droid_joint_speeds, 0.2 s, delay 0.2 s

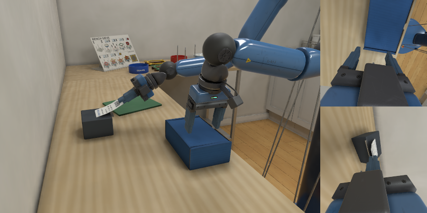R joints 9 23 63 11 -24 -103, 760 -310 117, 88 -6 -47, 47 -4 88, 0. L joints -11 35 68 14 -100 -81, 621 57 141, -2 -25 -97, -100 9 0, 76. Torso joints 818. Base. Camera 972 581 432, -36 -86 -35, -92 39 -1

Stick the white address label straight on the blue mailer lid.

[-0.09, -0.60, 1.14, -0.26, -0.47, 0.28, 1.00, 0.00, -0.01, 0.02, 0.00, -0.01, 0.00, 0.20, 0.000, 0.000, 0.000, 0.00]
